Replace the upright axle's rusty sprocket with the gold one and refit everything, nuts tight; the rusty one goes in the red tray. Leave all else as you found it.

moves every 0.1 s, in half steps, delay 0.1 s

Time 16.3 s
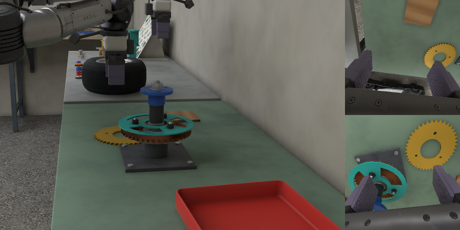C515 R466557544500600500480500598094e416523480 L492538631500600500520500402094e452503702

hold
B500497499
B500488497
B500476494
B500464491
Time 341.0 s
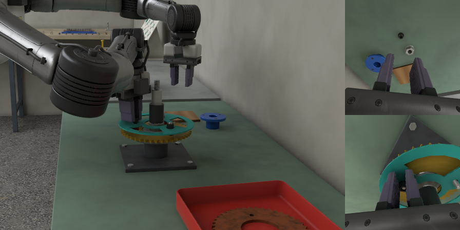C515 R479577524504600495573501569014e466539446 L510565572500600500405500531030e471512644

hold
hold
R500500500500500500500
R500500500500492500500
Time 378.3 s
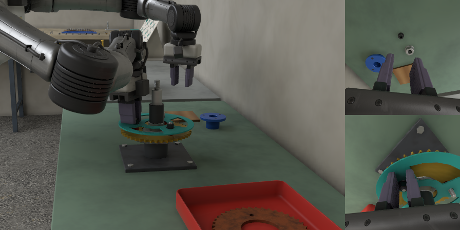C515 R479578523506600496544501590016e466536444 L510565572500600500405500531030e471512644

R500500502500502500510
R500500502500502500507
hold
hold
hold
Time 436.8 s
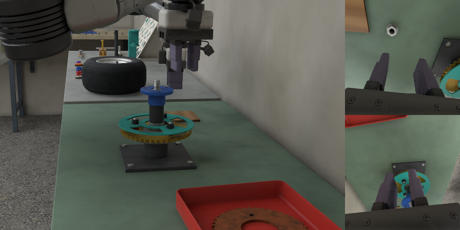C515 R509537477500600500405500470023e452511422 L505573584500600500515500401044e466513655

L504588522502490500500
L501578510
L500556504
L500532500500500498500e500512496
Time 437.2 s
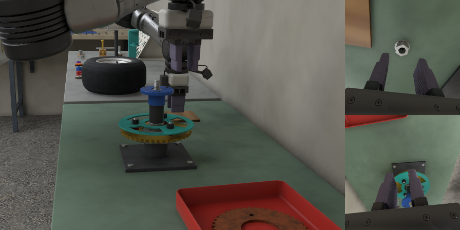C515 R509537477500600500405500470023e452511422 L506591588499600500521500402044e465522655

L500514500
hold
L500502500
hold
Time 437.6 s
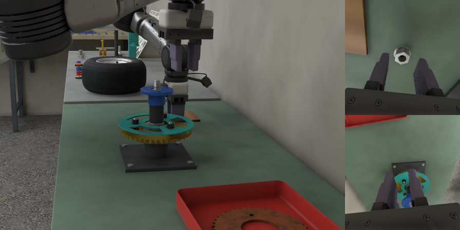C515 R509537477500600500405500470023e452511422 L506594588500600500521500402044e465522654

hold
hold
hold
L500516500
L500532500
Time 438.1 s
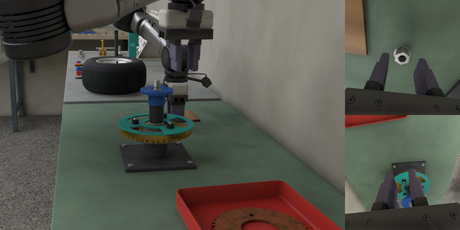C515 R509537477500600500405500470023e452511422 L506595588500600500521500402044e465523654

L498536500
L498530500498500500472
L498516500
L500504500
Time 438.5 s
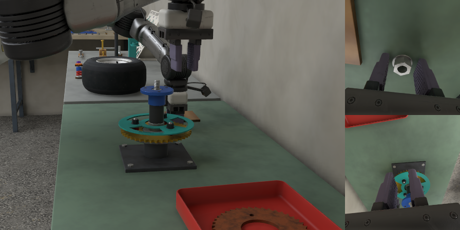C515 R509537477500600500405500470023e452511422 L506601588500600499521500402044e465527653

hold
hold
hold
hold
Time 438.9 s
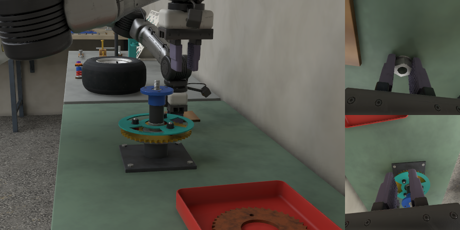C515 R509537477500600500405500470023e452511422 L506601588500600499521499402025e465527653

hold
L500498500
L500482500
L500458498500498500500
L499430492500496500500e506460503
L498410480500494500500e510446499
